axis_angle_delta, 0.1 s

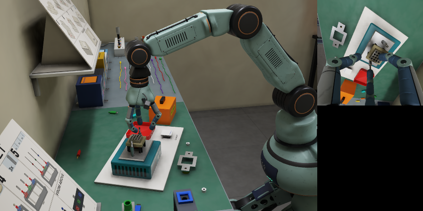R 533 63 970, 0 0 -100, 94 -33 0, 47, tips 0 -32 146, 27 16 146, -27 16 146. Base. Camera 558 987 1469, -8 -90 -42, -99 11 -4

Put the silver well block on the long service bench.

position: 2.0 -0.2 -0.5; rotation: -0.19 -0.98 -0.01 0.4; gripper: 5.3; thumb: 0.0 -0.2 0.1; index: 0.3 0.2 0.1; middle: -0.3 0.2 0.1
base: 0.0 0.0 0.0
